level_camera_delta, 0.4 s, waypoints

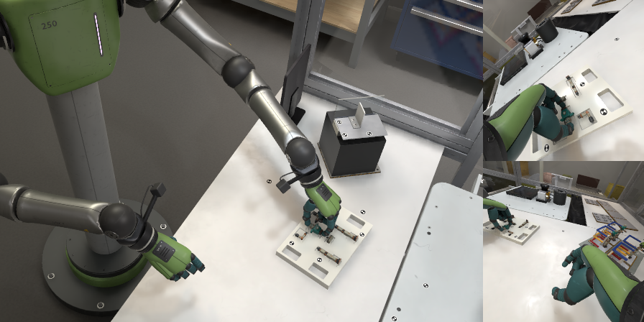R -54 1120 650, 27 91 33, 79 -1 -61, 31, tips 15 15 124, 15 78 125, 6 43 74, -10 40 66, -21 39 59. L 271 1204 810, -6 100 -7, -80 0 60, 21, tips 15 -22 125, 15 -73 126, 6 -43 75, -10 -40 66, -21 -39 59. Camera 1241, 5 76 65, 100 -6 0

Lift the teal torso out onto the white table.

R500500500500500500501t500500500i500500500r500500500l500500500 L500500500500500500483t501483496i502517496m501500497r500500497l501499498
